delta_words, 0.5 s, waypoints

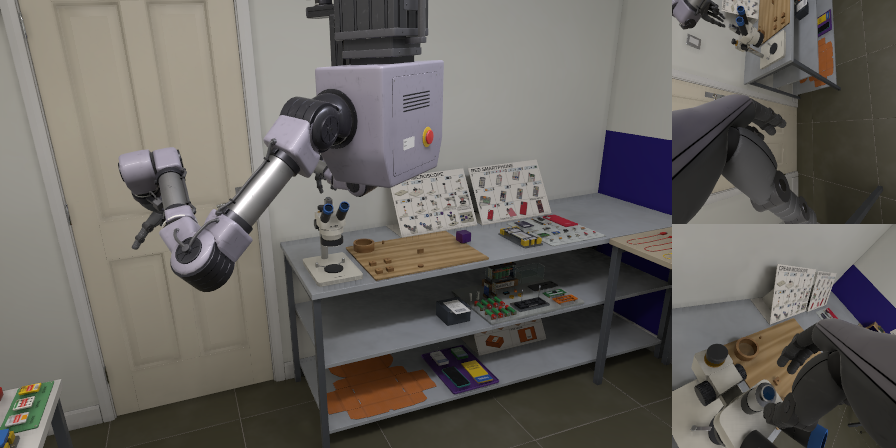R -57 501 1873, 0 100 0, 74 0 68, 47, tips 15 16 124, 23 78 125, 5 78 126, -11 40 66, -27 38 59. L -472 427 1151, -43 90 0, -48 -23 -85, 96, tips 15 12 123, 26 -106 124, 5 -106 125, -16 -106 122, -40 -102 103. Base. Camera 1639, -2 33 94, 100 5 0

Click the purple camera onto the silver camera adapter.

R right 0t500499500i500500500m500500499r500500499l500500499 L close 1t500500500i500499500m500500500r500500500l500500500 B481443483
